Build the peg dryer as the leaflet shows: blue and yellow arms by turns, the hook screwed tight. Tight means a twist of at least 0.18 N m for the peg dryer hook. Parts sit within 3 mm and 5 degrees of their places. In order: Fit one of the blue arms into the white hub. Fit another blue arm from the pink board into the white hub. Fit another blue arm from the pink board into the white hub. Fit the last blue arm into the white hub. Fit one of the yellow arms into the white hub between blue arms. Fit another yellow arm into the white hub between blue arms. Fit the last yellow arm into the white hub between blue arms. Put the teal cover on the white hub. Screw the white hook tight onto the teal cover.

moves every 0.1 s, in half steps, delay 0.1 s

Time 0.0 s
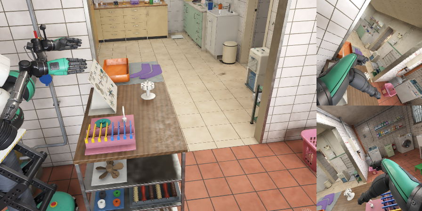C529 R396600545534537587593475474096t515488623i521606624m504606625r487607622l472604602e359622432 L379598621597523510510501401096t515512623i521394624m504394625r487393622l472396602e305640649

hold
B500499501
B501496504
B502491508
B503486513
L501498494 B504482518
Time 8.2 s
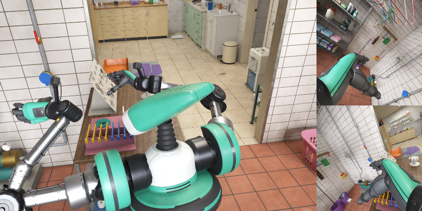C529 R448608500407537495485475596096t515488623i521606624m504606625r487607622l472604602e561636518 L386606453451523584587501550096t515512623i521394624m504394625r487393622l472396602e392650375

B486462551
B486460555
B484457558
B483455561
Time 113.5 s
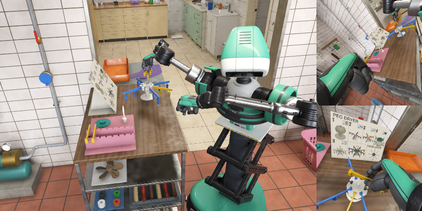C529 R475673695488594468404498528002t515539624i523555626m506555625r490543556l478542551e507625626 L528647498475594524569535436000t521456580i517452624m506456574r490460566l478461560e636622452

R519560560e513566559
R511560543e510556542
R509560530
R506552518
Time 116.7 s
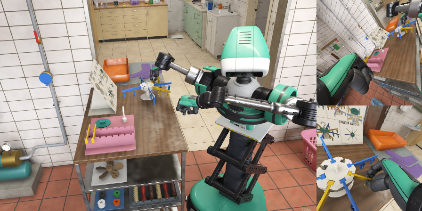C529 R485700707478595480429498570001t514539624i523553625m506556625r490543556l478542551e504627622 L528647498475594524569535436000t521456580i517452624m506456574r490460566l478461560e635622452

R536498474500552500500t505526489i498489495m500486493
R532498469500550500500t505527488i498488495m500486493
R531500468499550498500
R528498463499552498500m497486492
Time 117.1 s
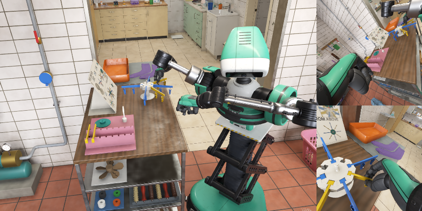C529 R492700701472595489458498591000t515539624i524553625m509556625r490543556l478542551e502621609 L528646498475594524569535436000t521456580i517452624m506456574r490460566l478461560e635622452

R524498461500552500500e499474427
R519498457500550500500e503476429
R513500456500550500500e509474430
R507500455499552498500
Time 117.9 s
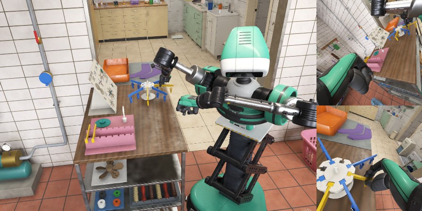C529 R497699685471595509527499596000t515539624i525553625m508556625r490543556l478542551e506612583 L528647498475594524569535436000t521456580i517452624m506456574r490460566l478461560e635622452

R489500468500538500500e466602411
R491500470499536498500t504517494i497493497m498491495e475600427
R493500476499528498500t501503499i500499499m500498499e487572451
R495500486497516500500t500499500i500501500m500501500e494544477
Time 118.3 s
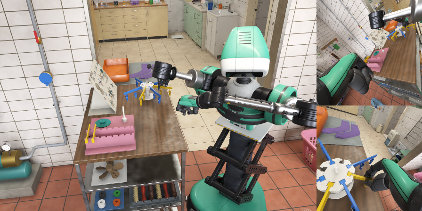C529 R496699679475595517550498587001t514539624i524553625m507556625r490543556l478542551e501629568 L528647498475594524569535436000t521456580i517452624m506456574r490460566l478461560e635622452

R499500496498508501500t500499500i501501500m501501500e497520490
Rt500498500i500502500m500502500
Rt500498500i500502500m500502500
Rt500495500i500506500m500505500r500499502l500499502
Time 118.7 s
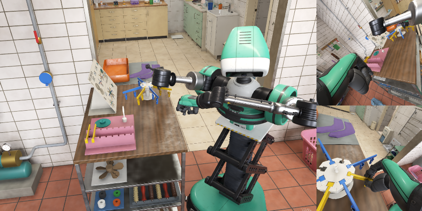C529 R496700678475595518554498584006t514536624i525555625m508558625r490543556l478542551e501632567 L528646498475594524569535436000t521456580i517452624m506456574r490460566l478461560e635622452

Rt501496500i499505500m499504500r500497504l501498503
Ri499504500r500498506l501498506
Rm499500500r500499503
Rm499499500r500500502
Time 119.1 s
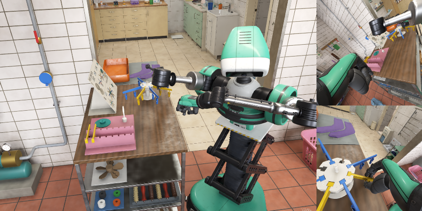C529 R496700678475595518554499584014t515532624i524561625m507563625r490540561l479540555e501632567 L528647498475594524569535436000t521456580i517452624m506456574r490460566l478461560e635622452

Rr500500502l500500502
R500490500l500500502
R500480500r500500502
R499460498r500500502
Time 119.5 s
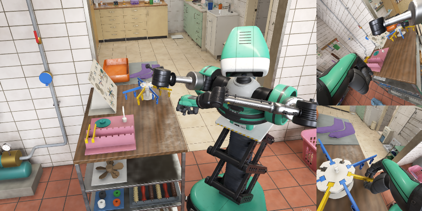C529 R496698678475595518554498584014t515532624i524561625m506562625r490540564l478539559e501631566 L528647498475594524569535436000t521456580i517452624m506456574r490460566l478461560e635622452

R500446497r500500502l501500501
R495436489500494500500r500500502
R488438479500488500500e521472475
R477452465500480500500
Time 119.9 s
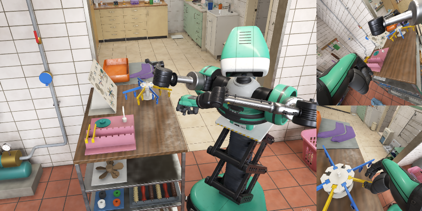C529 R494686676475595517551498586014t515532624i524561625m506562625r490540566l479539560e504628563 L528647498475594524569535436000t521456580i517452624m506456574r490460566l478461560e635622452

R468470452500472500500
R460486438500466500500
R455496431500462503500e551458454
R453500428500460503500e552458460
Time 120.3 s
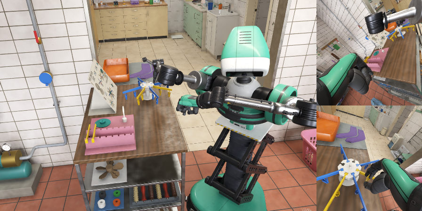C529 R486682664471595511531499595014t515532624i524561625m506562625r490540566l479539560e512622554 L528647498475594524569535436000t521456580i517452624m506456574r490460566l478461560e635622452

R453502428498460501500e552456470
R453500428500460500500e553456477
R452502429500460503500e552456483
R452502429500460503500e553444499
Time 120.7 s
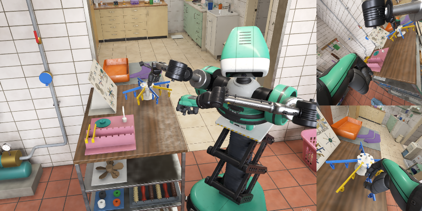C529 R477682649468595502503499600014t515532624i524561625m506562625r490540566l479539560e523613548 L528646498475594524569535436000t521456580i517452624m506456574r490460566l478461560e635622452

R453502428498460501500e557428518
R452498429498460501500e560416538
R453500431498460501500e555418556
R452500429498460501500e550424570
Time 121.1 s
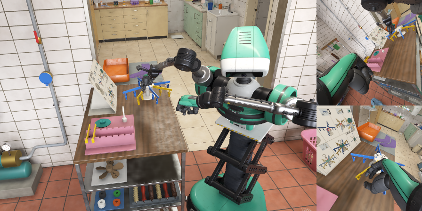C529 R467683634468595493475499597014t515532624i524561625m506562625r490540566l479539560e534598554 L528647498475594524569535436000t521456580i517452624m506456574r490460566l478461560e635622452

R452502429498458501500e542434576
R452502429498458501500e530448577
R452502429498460501500e519460575
R449500428498460501500e508470570
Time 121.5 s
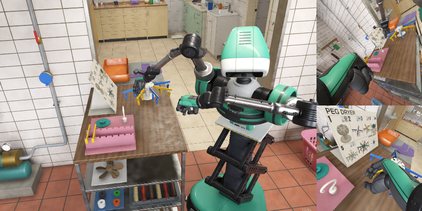C529 R457683619471594483448499585014t515532624i524561625m506562625r490540566l479539560e540588569 L528647498475594524569535436000t521456580i517452624m506456574r490460566l478461560e635622452

R450502427498460501500e499482557
R450500427498460501500e491494539
R450502427497460502500e484500529
R450500427497460502500e477504524
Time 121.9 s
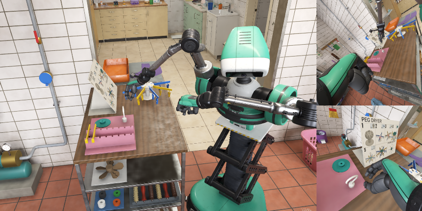C529 R447683604476594475426500568014t515532624i524561625m506562625r490540566l479539560e539586576 L528647498475594524569535436000t521456580i517452624m506456574r490460566l478461560e635622452

R450500430498460501500e472510513
R449500428498458501500e468518493
R450500427498458501500e464526474
R448500427498460501500e462530468
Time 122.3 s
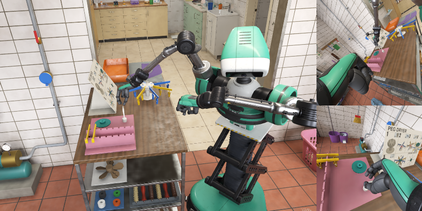C529 R437683589484594468410500544014t515532624i524561625m506562625r490540566l479539560e532590574 L528647498475594524569535436000t521456580i517452624m506456574r490460566l478461560e635622452

R448500427497460500500e460530482
R450502427497460500500
R450500427497460500500
R450500427498460501500
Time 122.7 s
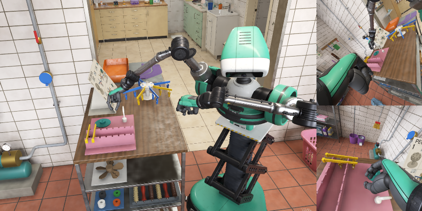C529 R427683573494593464401500517014t515532624i524561625m506562625r490540566l479539560e524596571 L528647498475594524569535436000t521456580i517452624m506456574r490460566l478461560e635622452

R448502427497462500500
R449508426497466500500e452550485
R449514426497470500500e454560474
R451520425498480501500e459568463
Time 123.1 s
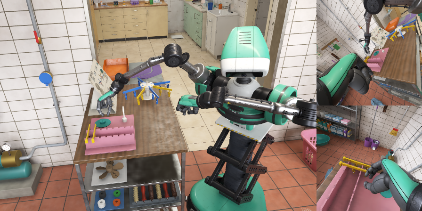C529 R417684558504593463400501492014t515532624i524561625m506562625r490540566l479539560e515606568 L528646498475594524569535436000t521456580i517452624m506456574r490460566l478461560e636622452

R452526426498488501500e464574460
R457530430498494501500e469568468
R462530441e476558477
R471524457e483546483
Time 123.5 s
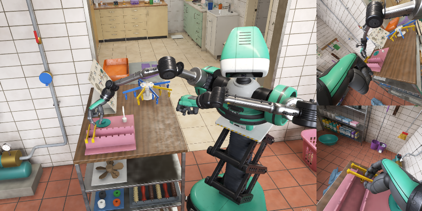C529 R409690544506593463401500486014t515532624i524561625m506562625r490540566l479539560e509619562 L528647498475594524569535436000t521456580i517452624m506456574r490460566l478461560e635622452

R482516471e490534485
R491508484e496520491
hold
hold
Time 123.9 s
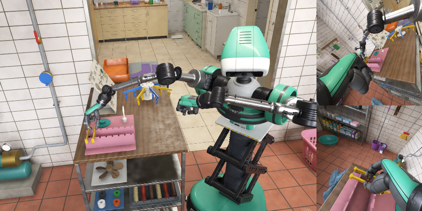C529 R406693540505593462401500486014t515532624i524561625m506562625r490540566l479539560e507625560 L528647498475594524569535436000t521456580i517452624m506456574r490460566l478461560e635622452

hold
hold
hold
R500520503
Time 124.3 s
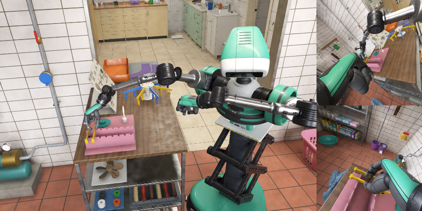C529 R406692540505592462401500486014t515532624i524561625m506562625r490540566l479539560e507624560 L528646498475594524569535436000t521456580i517452624m506456574r490460566l478461560e635622452

R500540503
R500548503e492532489
R500538503
R501522502
